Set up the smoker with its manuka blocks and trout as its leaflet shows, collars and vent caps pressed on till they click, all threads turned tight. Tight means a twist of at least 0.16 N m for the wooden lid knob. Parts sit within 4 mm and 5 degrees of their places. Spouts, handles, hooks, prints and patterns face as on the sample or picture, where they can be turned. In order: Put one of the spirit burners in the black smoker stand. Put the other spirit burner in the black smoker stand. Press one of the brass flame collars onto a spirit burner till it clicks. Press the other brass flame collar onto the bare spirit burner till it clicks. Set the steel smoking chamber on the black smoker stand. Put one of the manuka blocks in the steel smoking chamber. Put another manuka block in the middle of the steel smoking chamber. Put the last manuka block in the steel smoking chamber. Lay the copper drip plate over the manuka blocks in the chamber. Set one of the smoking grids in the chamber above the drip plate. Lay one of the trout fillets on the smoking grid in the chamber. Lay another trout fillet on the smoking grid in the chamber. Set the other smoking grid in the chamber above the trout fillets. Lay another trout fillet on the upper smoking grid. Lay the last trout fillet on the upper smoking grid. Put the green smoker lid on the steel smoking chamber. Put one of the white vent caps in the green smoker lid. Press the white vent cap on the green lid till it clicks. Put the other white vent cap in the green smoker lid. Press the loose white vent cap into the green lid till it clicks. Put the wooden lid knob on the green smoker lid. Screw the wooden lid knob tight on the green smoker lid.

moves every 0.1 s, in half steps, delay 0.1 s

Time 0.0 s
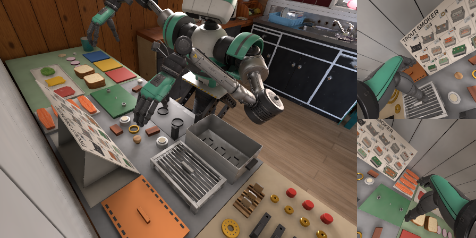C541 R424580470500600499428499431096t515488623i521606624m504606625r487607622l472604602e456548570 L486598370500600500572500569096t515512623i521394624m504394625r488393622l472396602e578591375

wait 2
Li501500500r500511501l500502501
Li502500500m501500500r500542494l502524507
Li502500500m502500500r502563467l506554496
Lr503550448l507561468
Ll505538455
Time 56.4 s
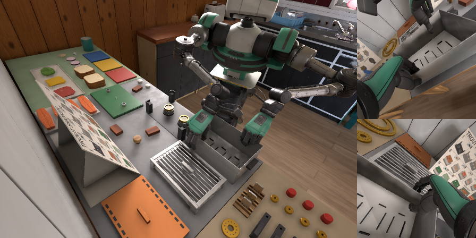C541 R530643378501600500426501433039t515518625i524572626m506572625r490540566l479539559e513584473 L581642384501600500574499567001t515462624i524446625m506446626r490460566l479461559e683588422

Rt500505500i500494500m500495500 Lt500494498i499502499m500503498
Rt500505500i500494500m500495500 Lt502480491i497508495m499510494r500500498l500500498
Rt500505500i500494500m500495500 Lt504468482i496515492m499516490r500500497
Rt500505500i500494500m500495500 L500498500t505465480i496517492m499518490l501500497
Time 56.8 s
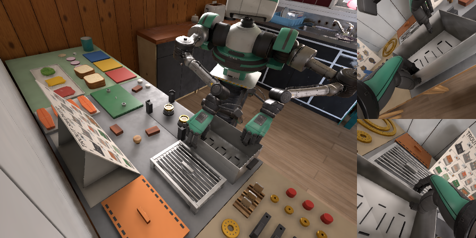C541 R530643378501600500426501433024t515525625i524564626m506565625r490540566l479539559e513584473 L582643384501600500574499567000t515460623i523447624m505447625r491460563l479460558e683588422

Rt500505500i500494500m500495500 Li497517492r500500497
Rt500505500i500494500m500495500 Lm499517490r499500497l501500498
Rt500505500i500494500m500495500 Li494515492l500500498
Rt500505500i500494500m500495500 Li498516492r500500497l500500498
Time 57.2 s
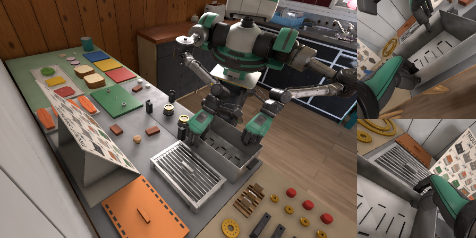C541 R530643378501600500426501433013t515530625i524557626m506559625r490540566l479539559e513584473 L582643384501600500574499567000t515460623i520448624m506448625r490460561l479460555e683588422

Rt500506500i500493500m500495500
Rt500506500m500495500 Li501516492r500499497l500499498
Rt500506500m500495500
Rt500506500m500496500
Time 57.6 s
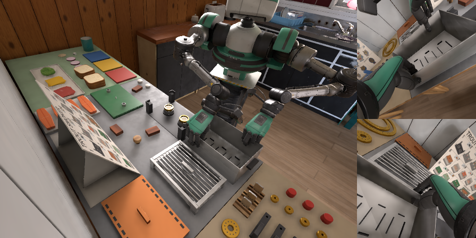C541 R530643378501600500426501433001t515536625i524552626m506553625r490540566l479539559e513584473 L582643384500600500574499567000t515460624i520448624m507448625r490459558l479460553e683588422

Rt500508497i498493497m500497498 Lr500499499l500499498
Rt502522490i496486494m499491494r500501498l500501498
Rt504534482i494480491m499485490r500500497l501500497
Rt505537479i494479490m499485490r500500497l501501497 Lt504465481r499499499
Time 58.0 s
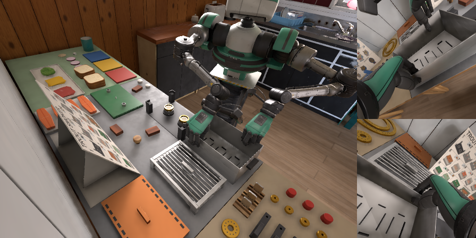C541 R530643378501600500426501433000t515538624i524550626m505551624r490541564l479539558e513584473 L582643384500600500574499567000t515460624i520448624m507448625r490458557l478459551e683588422

Rt505536480i493479490m499485491r500500497l501501497
Rr500500497
Ri493479489r500500497l500500498
Rr500500497l500500498
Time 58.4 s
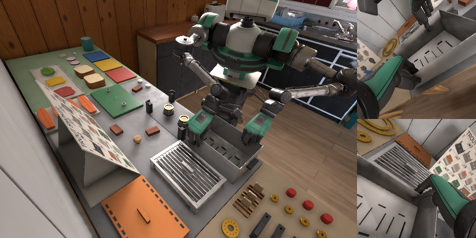C541 R530643378501600500426501433000t516539624i525550626m507551624r490540560l479540554e513584473 L582643384501600500574499567000t515460624i520448624m507448625r490458556l478459551e683588422

hold
Rr500501497l500501498
hold
hold
Lt503465481i499515493r500499500
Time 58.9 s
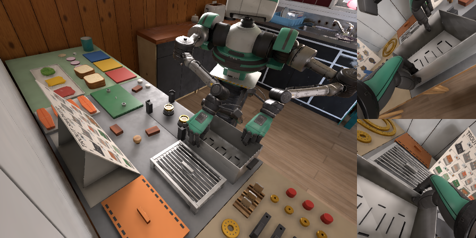C541 R530643378501600500426501433000t516539624i525550626m507551624r490541557l478541552e513584473 L582643384501600500574499567000t515460624i520448624m507448625r490458556l478459551e683588422

R501488502r500501499l500501499 L500488500
R501470502 L500468500
R501442502 L498442501
R500418504 L498418504
R494408513e484452509 L491408512
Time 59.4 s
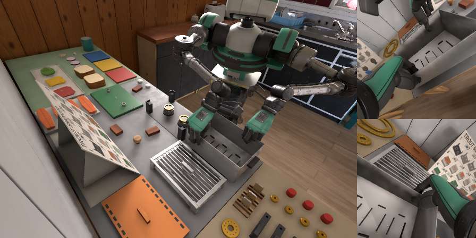C541 R530636378501600500426501433000t516539624i525550626m507551624r490542556l478542551e512580474 L582635384501600500574499567000t515460624i521448624m507448625r490457556l478458551e683586422

R482410524 L478410526498500501500e483476487
R466426540 L462426542
R452448557 L449446557
R444468567 L439466567
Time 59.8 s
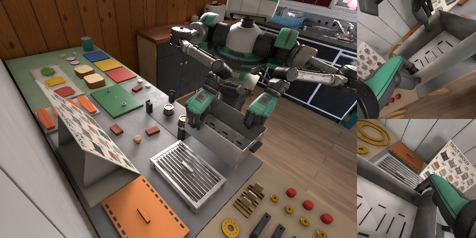C541 R525619384501600500426500433000t516539624i525550626m507551624r490542556l478542551e503573480 L577619390500600500574500567000t515460624i521448624m507448625r490457556l478458551e678583418

R440478572 L435478572
R439486574e433492568 L436486574
R441490573e440492569 L436488574t502465480i499514493m498517489
R441490573e445494573 L436488574
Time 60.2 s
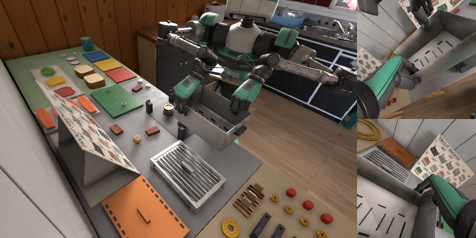C541 R512616399501600499426500433000t516539624i525550626m507551624r490542556l478542551e489571494 L564616405500600500574500567000t515460624i521448624m507448625r490457556l478458551e665583412

R439490574 L436488574i498512494
R439488574 L434488575i496509496m499516490
R439490574 L434488575e409488485
R441490573 L435488572e410484492
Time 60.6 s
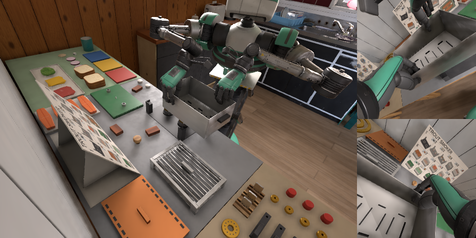C541 R499614414501600499426500433000t516539624i525550626m507551624r490542556l478542551e479572510 L551614420501600500574500567000t514460624i525448624m505448625r490457556l478458551e647582408

R441488573 L435488572i496511495e407486498
R443494570 L439496570e408492504
R449510564t506536480i492478489m498486492r499501500 L443508565e417500508
R462524547 L458522547e440506509
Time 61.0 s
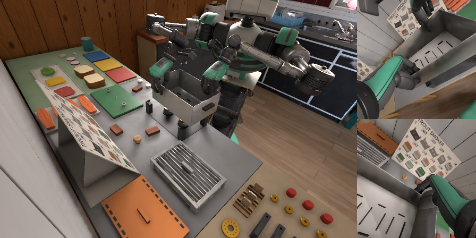C541 R486613428501600499426500433000t516539624i525550626m507551624r490542556l478542551e474573527 L538613434501600500574500567000t514460623i525448624m505448625r490457556l478458551e629580409

R482532524 L479530524
R500528507 L494528506
R504512500 L500514500501500502500
Ri493477488 Lt505466481i496512495
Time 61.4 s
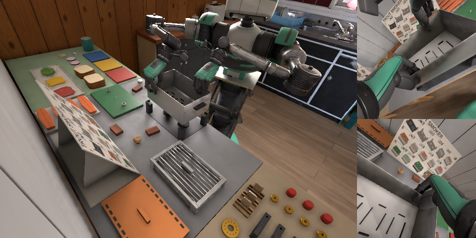C541 R482619433501600500426500433000t515539624i524551626m504551624r490543556l478542551e473575531 L534619439501600500574500567000t514460623i525448624m505448625r490457556l478458551e625582409

hold
hold
Li497513494
hold
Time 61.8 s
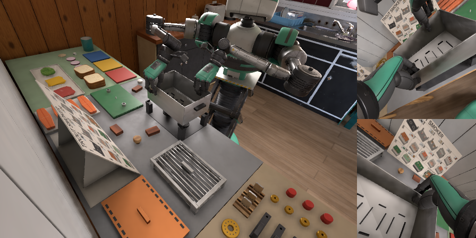C541 R482619433501600500426500433000t515539624i524551626m504551624r490543556l478542551e473575531 L534619439500600500574500567000t514460623i524448625m505448625r490457556l478458551e625583409

R504498500
hold
Lt505465480i495511494
hold
R502504499499500498500 L498500501
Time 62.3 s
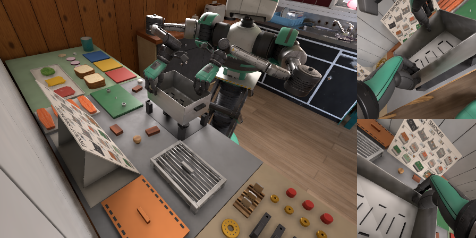C541 R482620433501600500426500433000t515539624i524551626m504551624r490543556l478542551e473575531 L534620439500600500574500567000t514460624i524448624m505448625r490457556l478458551e625583409

R501514497496500498500 L496508500496498498500i497513494
R499522498496498498500 L495516499
R500524500 L496520500
R503524501 L498522501
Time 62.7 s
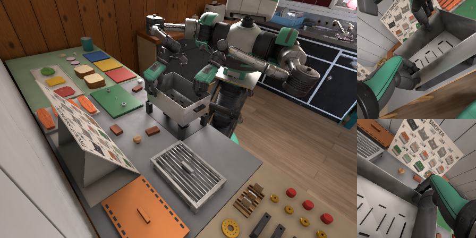C541 R482623432502600498426500432000t515539624i524551626m504551624r490543556l478542551e473577532 L534622439501600499574500567000t514460623i525448624m505448625r490457556l478458551e624584410

R504524500499500498500 L500522500
R504518500t506535481i492476488 L502516499
hold
hold
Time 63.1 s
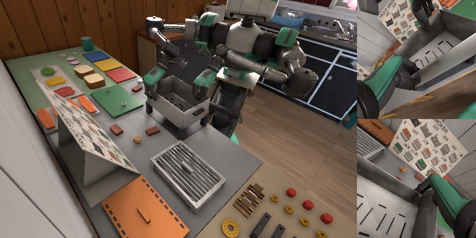C541 R482627432502600497426500432000t515539624i524550626m504551624r490543556l478542551e473578533 L534627439501600499574500567000t514460623i525448624m505448625r490457556l478458551e624586410

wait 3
Rt502520492i496488495m501493496 Lt503481492i497507497m500509495
Rt500501500i500501500m500499500 Lt500499500i500501500m500501500
Rt500499500m500501500 Lt500501500i500499500m500499500
Rt500499500i499501501m499502500 Lt500501500i501498500m500498500
